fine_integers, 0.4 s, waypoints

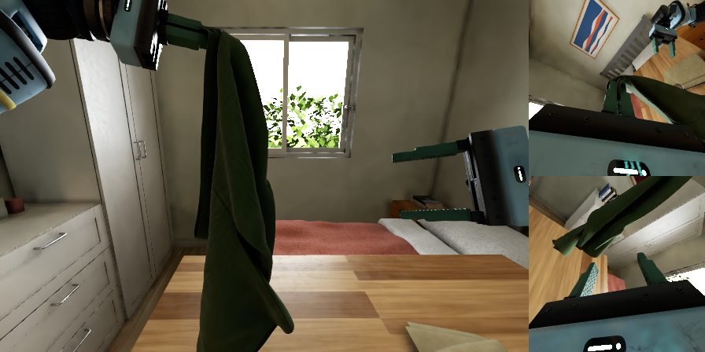R 517 -199 455, 42 88 -23, 42 4 91, 70. L 593 78 660, 21 -96 -17, -41 7 -91, 3. Base. Head 0 15. Camera 210 0 552, 97 0 -26, 0 -100 0
51662,-19940,45547,9669,22260,19147,7028,59302,7776,66030,6939,-22090,19434,319,0,0,0,-13,2640

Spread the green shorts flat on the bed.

51356,-19870,42612,13456,22238,20287,7028,58212,8058,66680,9403,-20056,18012,31,0,5,0,-13,2642
